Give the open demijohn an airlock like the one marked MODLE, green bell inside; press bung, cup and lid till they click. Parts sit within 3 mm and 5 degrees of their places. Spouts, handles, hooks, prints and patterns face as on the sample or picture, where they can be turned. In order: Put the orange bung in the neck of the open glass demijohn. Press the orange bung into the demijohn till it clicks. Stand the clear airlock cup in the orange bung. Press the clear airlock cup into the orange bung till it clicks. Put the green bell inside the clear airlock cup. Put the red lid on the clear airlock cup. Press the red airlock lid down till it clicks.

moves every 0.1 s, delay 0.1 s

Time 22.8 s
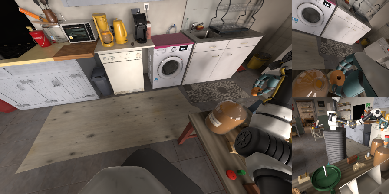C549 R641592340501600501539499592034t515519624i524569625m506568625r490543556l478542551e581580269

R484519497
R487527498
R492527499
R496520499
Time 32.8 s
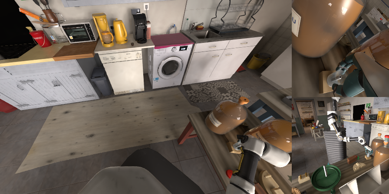C549 R645671296500600500566500575031t515522624i524567625m507568625r490540560l479540555e569626226

R499475500t501517496r500501497l500500498
R499461500500499500500
R499450501500498500500
R499444503500496500500r499501499l500501498
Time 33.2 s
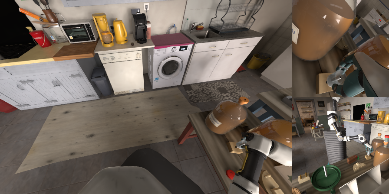C549 R645658296500600500565500576030t515522624i524567625m507568625r490541558l479540553e571625226

R498443505500495500500
R497442507500495500500
R496445509500494501500t502517496r500501499l500501499
R496444513500494500500
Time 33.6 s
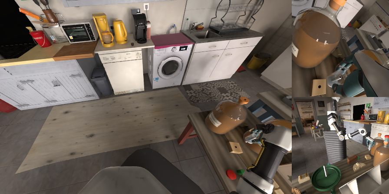C549 R645639298500600501560499580030t515522624i524567626m507568625r490541557l478541551e575622230

R496445516500493500500
R495446520500493500500
R494448523500493500500
R494449526500494500500
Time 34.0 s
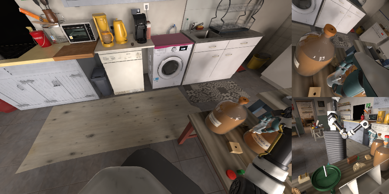C549 R643615306500600501551499586030t515522624i524567626m507568625r490542556l478542551e582611243

R493451528500494500500
R493453532500494500500
R491459537500494500500
R490464543500495500500
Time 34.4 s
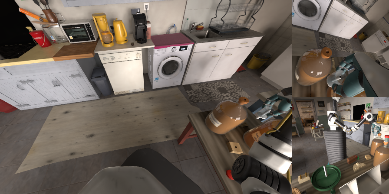C549 R641597319500600500544500590030t515522624i524567626m507568625r490542556l478542551e583597258

R489473544500496500500
R490481544500497500500
R491489536
R493494525
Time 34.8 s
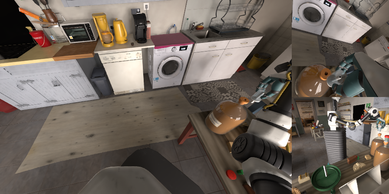C549 R637589336499600500540501592030t515522624i524567626m507568625r490542556l478542551e581583268

R495497514501500499500
hold
hold
hold
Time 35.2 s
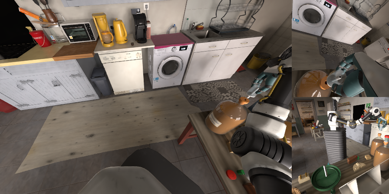C549 R637589339500600500540500592030t515522624i524567626m507568625r490542556l478542551e579581270

hold
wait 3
R498503499501500501500
R498507499502500501500
R499509499
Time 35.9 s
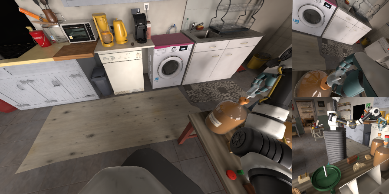C549 R636590339499600501540499592030t515522624i524567626m507568625r490542556l478542551e579582270

R499508499
R498509500
R498512500
R498512500
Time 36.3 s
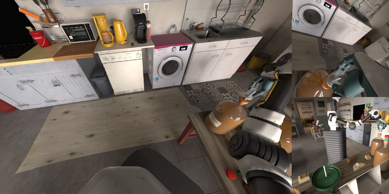C549 R636595339499600502540499592030t515522624i524567626m507568625r490542556l478542551e579585268

R499511499
R499506499
hold
R498498500
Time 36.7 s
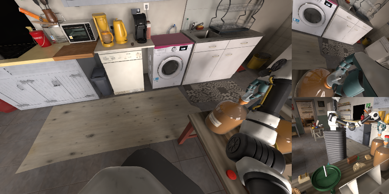C549 R636599339499600502540499592030t515522624i524567626m507568625r490542556l478542551e578588267

hold
hold
Rt501508499i499496499m499496499
Rt501500500i500499500m500499500
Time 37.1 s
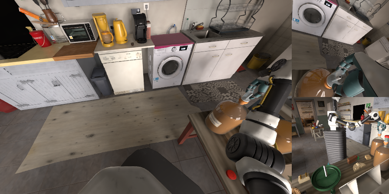C549 R636599339499600502540499592031t515522624i524567626m507568625r490542556l478542551e578588267

Rt500498500i500502500m500502500
Rt500496500i500504500m501504500
Rt500491500i500513500m500512500r500499502l500499501
Rt499491500i500513500m500512500r500497503l501497503
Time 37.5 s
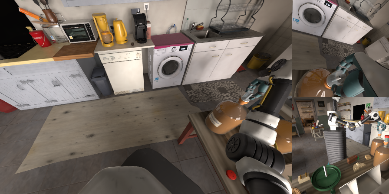C549 R636599339499600502540499592042t516516625i524573626m507573625r490542557l478542551e578588267

Rt499495500r500499506l500499504
R499499500t500499500i500503500m500503500r500500504l500499503
Rt500501500r500499503l501499505
Rr500500502
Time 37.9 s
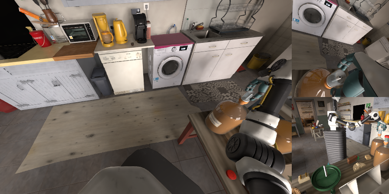C549 R636599339499600502540499592055t515511625i524582626m507582625r490540562l478539556e578588267

R498493500r500500502l501500504
R498485500r500500502l500500502
R500479504r500500502
R503479510
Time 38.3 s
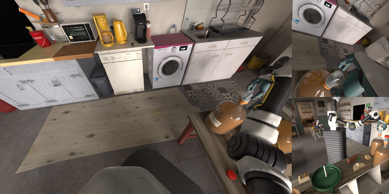C549 R637595340499600502540499592055t515512625i524582626m507582625r490540565l479539559e579585268

R505483515499500499500
R505491516
R504500515499500499500
R504507512499500499500
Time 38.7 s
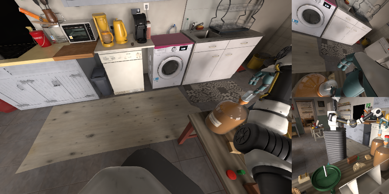C549 R639592346499600501540500592055t515512625i524582626m507582625r490540565l479539560e580575271

R502511507
R500513503
R498513500501500500500
R498516499
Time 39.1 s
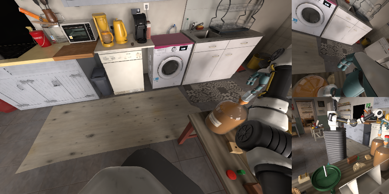C549 R640595348500600501540499592056t515511624i524582626m507582625r490540565l479539560e581574272

R498521499501500501500
R499525499t500501500
R499526499t501501500
hold
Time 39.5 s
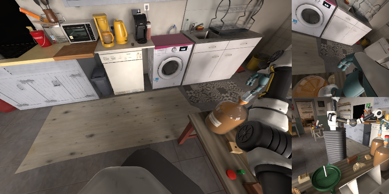C549 R641595349500600501540499592054t514513623i524582626m507582625r490540565l479539560e582574273

R499526500
Rt502500502
hold
R499524501
R500513502t501505500i499497499m499497499
R500500502500500500500t501510499i499495499m499495499r500501498l500501498
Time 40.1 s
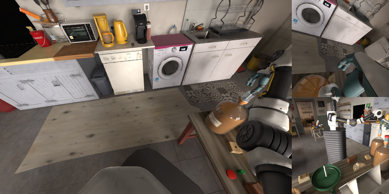C549 R641595348499600500540500592053t514514624i524582626m507582625r490540565l479539560e582574273

R500491502500500499500t502516498i499492499m500492498r500500497l501500497
R499482500t501517498i500493500m500493499r500500497l501501497
R498470487t500493501i501502500m500502501r500500502l500500502
R497463472501501499500i501505501r500500502l500500502
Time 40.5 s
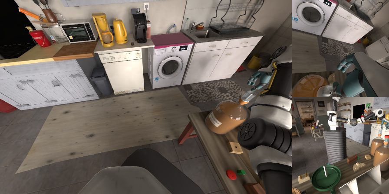C549 R640593348499600499540502592031t516528622i523574625m506574624r490540563l479539557e580572272

R498470459501502500500r500500502
R498483452500503500500r500500501l500500501
R498501448500503500500r500500501
R498513448499503500500
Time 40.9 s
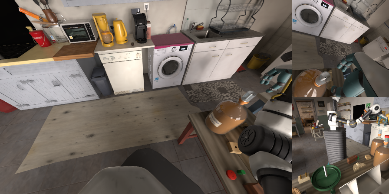C549 R640582331500600501543499590048t515515624i524579626m506578625r490540565l479539559e584583266

R497524450499504501500
R497531453499504501500
R496537457499504501500
R496541460499504500500
